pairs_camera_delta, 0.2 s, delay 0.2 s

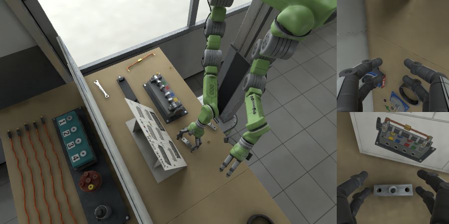R 107 182 1130, -43 73 53, -72 -63 30, 92, tips 18 -54 146, 18 54 147, -18 54 147, -18 -54 147. L 276 271 906, -39 83 40, 58 -12 81, 40, tips 18 28 147, 18 -28 147, -18 -27 147, -18 28 146. Base. Camera 1119, 3 -46 -89

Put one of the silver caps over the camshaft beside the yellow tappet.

R: position x=-1 y=+4 z=+6 rotation rx=-0.2 ry=-0.1 rz=+0.0 grip=-1 thumb thumb_x=+0 thumb_y=+0 thumb_z=+0 index index_x=+0 index_y=+0 index_z=+0 middle middle_x=+0 middle_y=+0 middle_z=+0 ring ring_x=+0 ring_y=+0 ring_z=+0 | L: position x=+0 y=+0 z=+0 grip=+1 thumb thumb_x=+0 thumb_y=+0 thumb_z=+0 index index_x=+0 index_y=+0 index_z=+0 middle middle_x=+0 middle_y=+0 middle_z=+0 ring ring_x=+0 ring_y=+0 ring_z=+0
